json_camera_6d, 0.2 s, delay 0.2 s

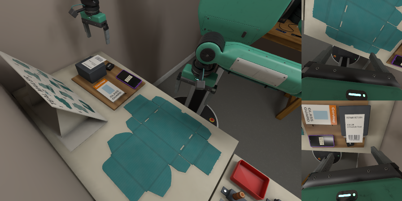R -268 -319 781, -5 64 77, -89 -39 26, 110. L 159 -18 600, -5 64 77, -89 -39 26, 110. Base. Camera 626, 6 -64 -77
{"right": {"position": [-0.268, -0.319, 0.781], "rotation": [-0.462, 0.668, -0.583, -0.885, -0.386, 0.259], "gripper": 0.110}, "left": {"position": [0.159, -0.018, 0.600], "rotation": [-0.462, 0.667, -0.584, -0.885, -0.387, 0.258], "gripper": 0.110}, "base": [0.000, 0.000, 0.000]}

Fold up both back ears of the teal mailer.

{"right": {"position": [-0.261, -0.321, 0.776], "rotation": [-0.462, 0.667, -0.585, -0.885, -0.390, 0.254], "gripper": 0.110}, "left": {"position": [0.166, -0.018, 0.599], "rotation": [-0.462, 0.666, -0.586, -0.885, -0.390, 0.254], "gripper": 0.110}, "base": [-0.008, 0.094, -0.137]}
